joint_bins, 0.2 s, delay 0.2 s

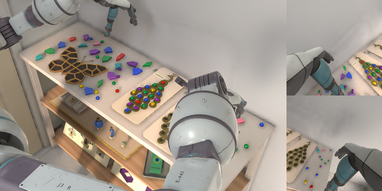R joints -22 112 44 113 73 -52 51, 719 -380 264, 0 0 -100, 100 0 0, 119, tips 21 -14 152, 30 130 154, 6 130 155. L joints 84 43 -38 106 46 -94 38, 795 245 277, 0 0 -100, -100 0 0, 119, tips 21 13 152, 30 -130 154, 6 -130 154. Torso joints 448. Base. Camera 75 -799 1083, 45 56 -69, 77 -63 -1

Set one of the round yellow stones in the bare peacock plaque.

128 128 128 128 128 128 128 255 128 128 128 128 128 128 128 128 128 128 128 128 128 128 128 128 255 128 128 128 128 128 128 128 128 128 128 136 101 128
